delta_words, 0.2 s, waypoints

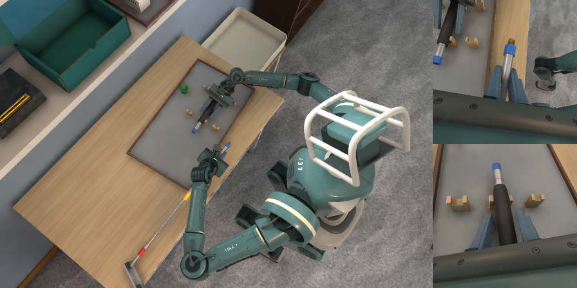R 22 1381 704, -59 60 -54, -80 -34 49, 39. L 81 1314 489, 38 66 65, 79 14 -60, 12. Base. Camera 1420, 4 93 37, 100 -5 0

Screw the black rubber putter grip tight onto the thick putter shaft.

R right 0 close 37 L right 0 cw 1 close 12 B500500500
